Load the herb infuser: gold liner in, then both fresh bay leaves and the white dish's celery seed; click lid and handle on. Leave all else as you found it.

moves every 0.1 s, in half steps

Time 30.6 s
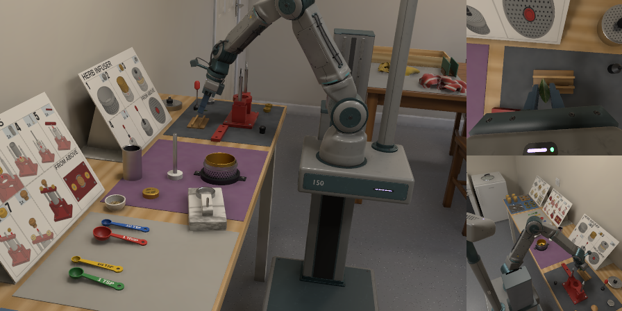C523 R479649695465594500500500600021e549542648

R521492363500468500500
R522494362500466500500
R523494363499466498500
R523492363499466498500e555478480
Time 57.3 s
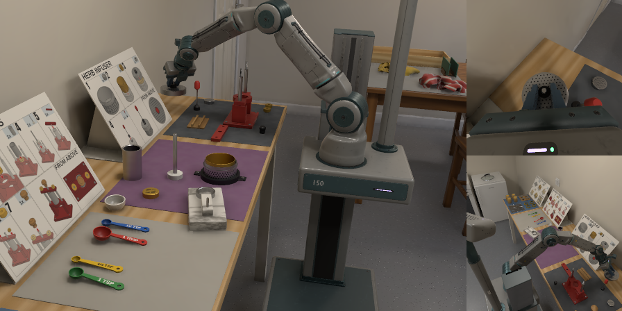C523 R449636741467574558587500549025e537555666

R559454384500492500500
R561468380499492498500
R562478379499490498500e578442440
R565486380499490498500
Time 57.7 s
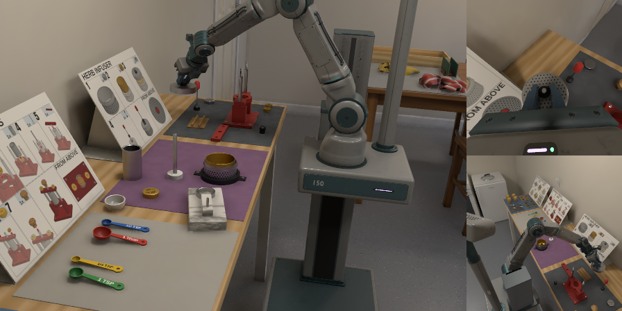C523 R461629717463574556584500555025e552541651

R564490378499492498500
R566494377499492498500
R564498378500492500500
R566498377498490501500
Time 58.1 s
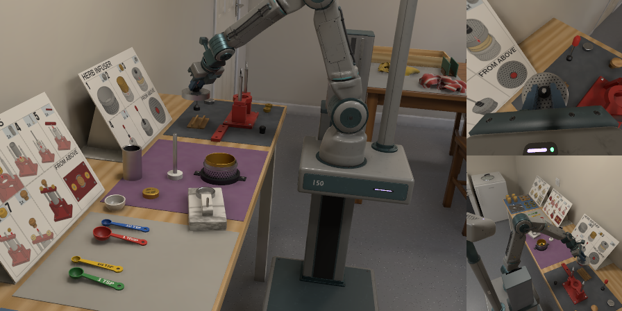C523 R474627693460574554580500560025e568534642

R564498375497490500500
R566498377499492498500
R564498378499492498500
R563498376499492498500
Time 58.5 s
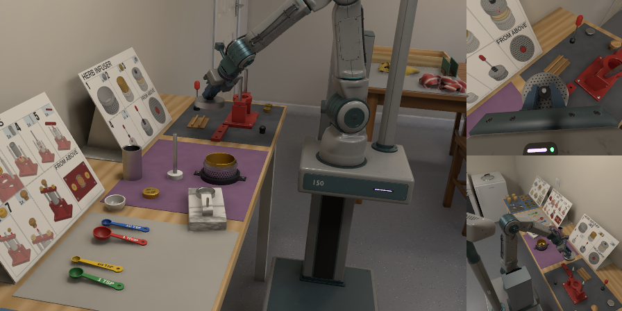C523 R488626668456574551576500565025e584530639

R564498378499490498500
R564502375500490500500
R564506375500490500500
R564512375499492498500
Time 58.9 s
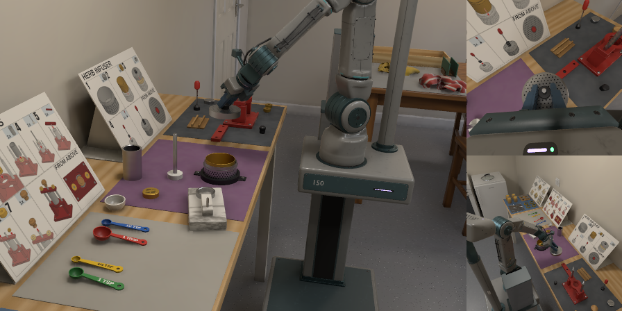C523 R501626643452574548571500570025e595529639

R563518376499492498500
R561526378499490498500
R560532379499490498500
R554538388499492498500
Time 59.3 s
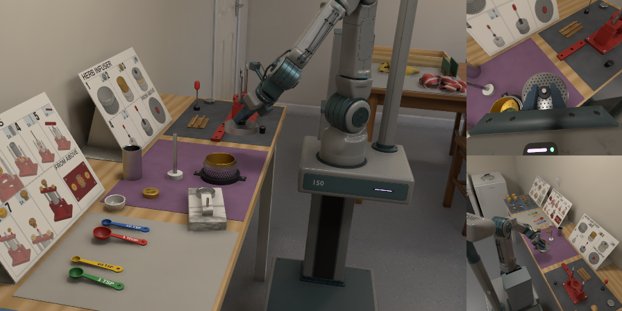C523 R514630619450574544566500575025e594529636

R546538401500492500500
R534534428
R523524453499496498500
R511514477
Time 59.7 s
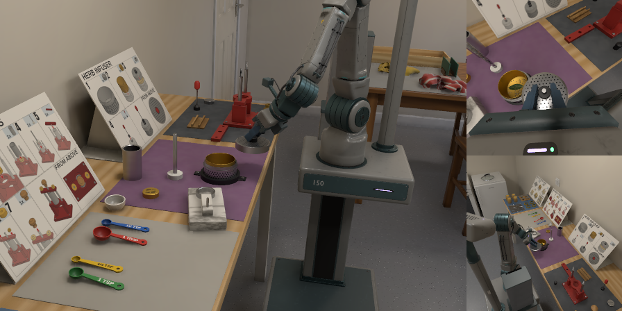C523 R521637604448574542563500577025e588530629

hold
hold
hold
hold
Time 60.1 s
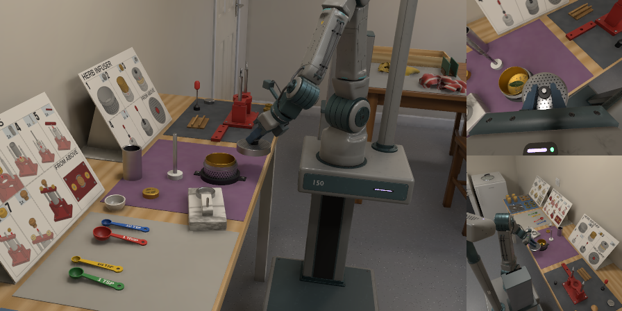C523 R522638603448575542563500578025e587530628

hold
hold
hold
hold
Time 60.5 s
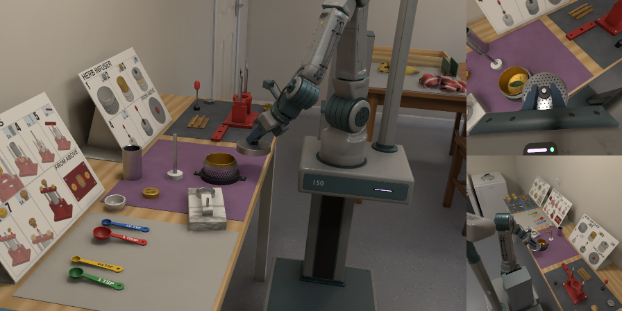C523 R522638603448575542563500578025e587530628

hold
hold
R486500495
R469502488
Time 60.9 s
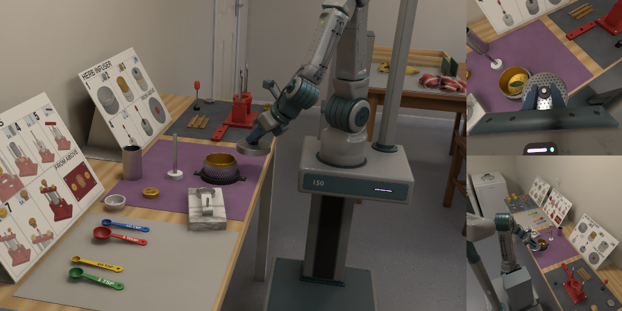C523 R521638602448575542563500578025e587530628

R447504479
R431506474501500502500e443514473
R424504471
R427506475
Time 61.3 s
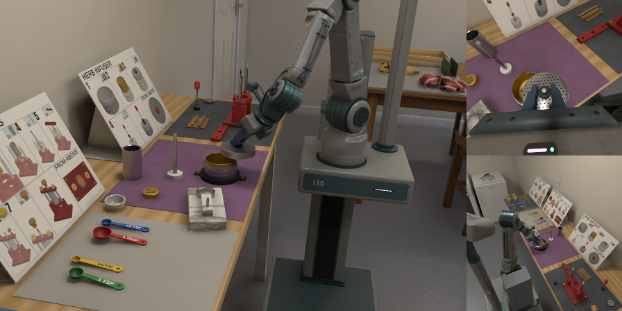C523 R508639598448574542563500577025e576533623

R443504477
R461502484
R474504492
R484510495
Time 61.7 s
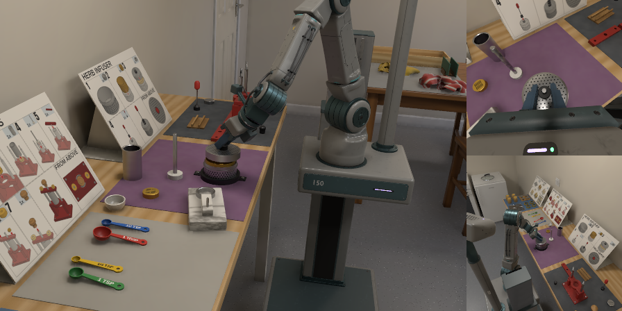C523 R499639594448574542563500578025e570535620

R492516496
R498516497
R500518500
R501518502
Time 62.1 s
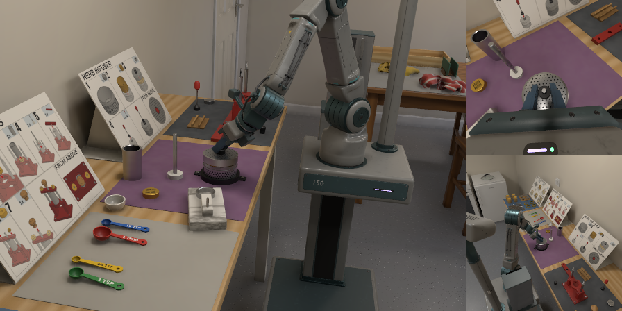C523 R498643594448574542563500578025e567537618

R500516500
R502512499
R502508499
hold
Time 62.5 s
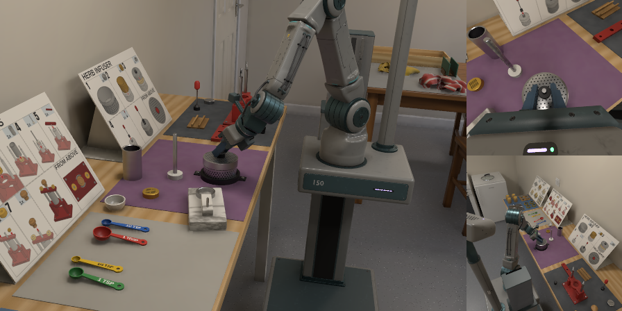C523 R498645594448574542563500578025e566537617

R500504500
hold
hold
hold
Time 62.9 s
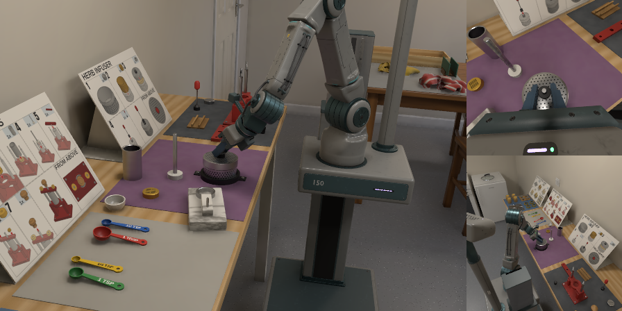C523 R498645594448574542563500578025e565537616

hold
hold
R500510500
R500514500
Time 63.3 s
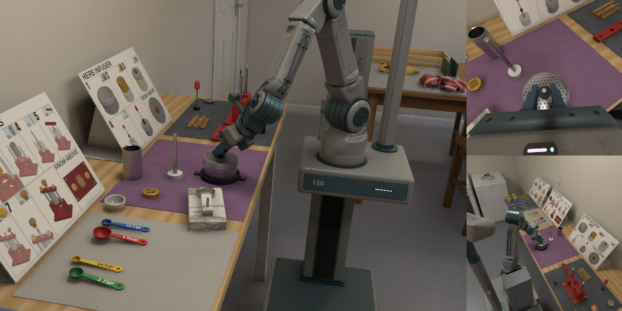C523 R498645594448574542563500578025e565538616

R500518500
R500522500
hold
R500520500
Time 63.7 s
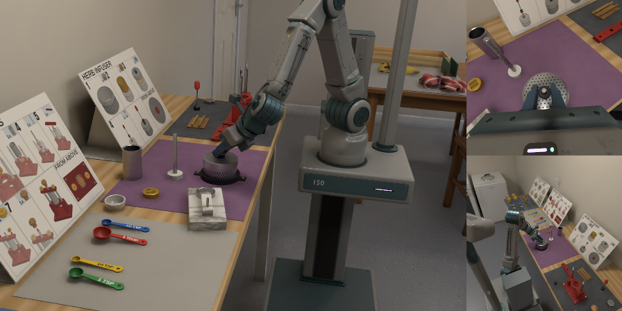C523 R498646594447573543563500578025e565538616

R500512500
R500504500
R500494500
R501488502
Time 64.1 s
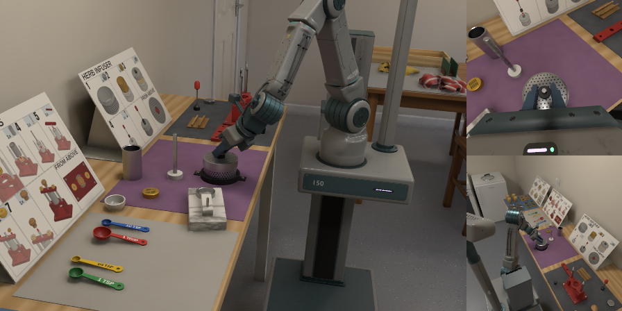C523 R498645593448574542563500578025e566538616

R501486502
hold
hold
hold
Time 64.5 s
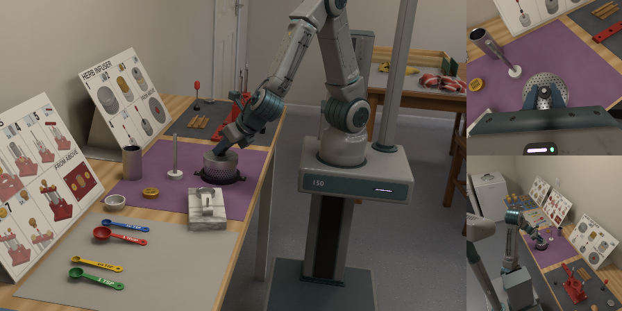C523 R498644594448574542563500578025e567537617

hold
hold
hold
hold
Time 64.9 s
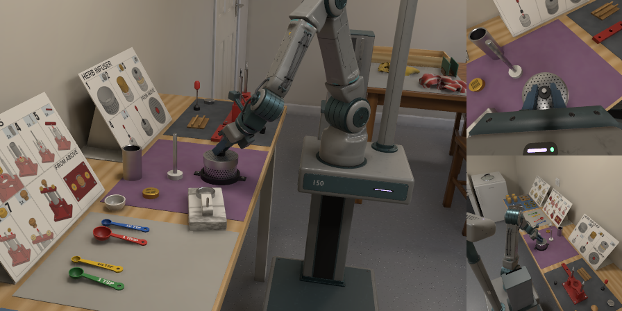C523 R498644594448574542563500578025e567537617

hold
R500502500
R500506500
R500508500
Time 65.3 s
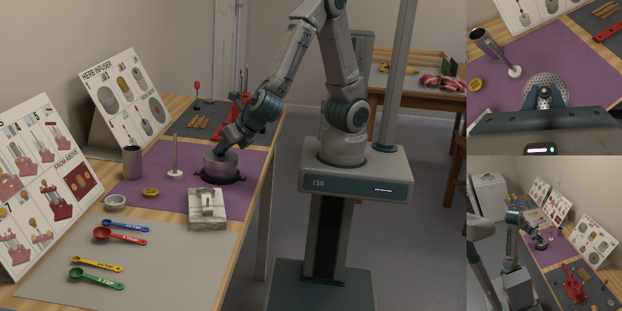C523 R498645594448574542563500578025e566537617

R500508500500500500525
hold
hold
hold
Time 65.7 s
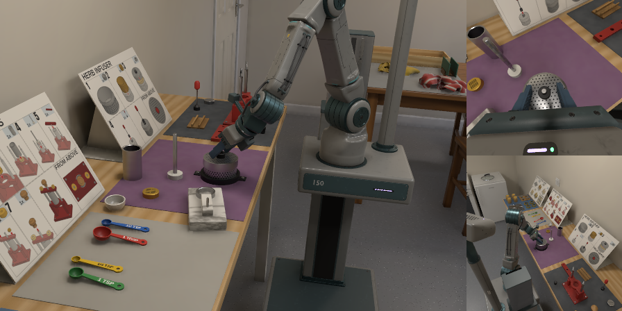C523 R498645594448574542563500578050e566537617

hold
hold
hold
hold
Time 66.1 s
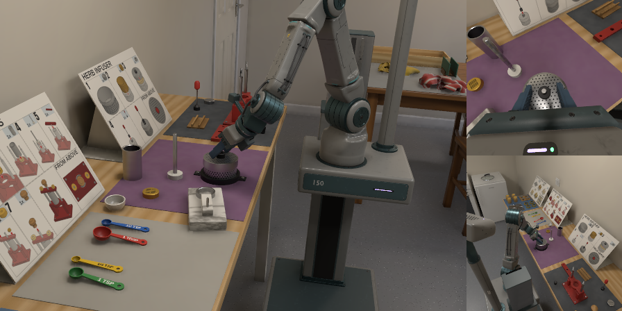C523 R498646594448574542563500578050e566537617

hold
hold
R500482500
R499462506
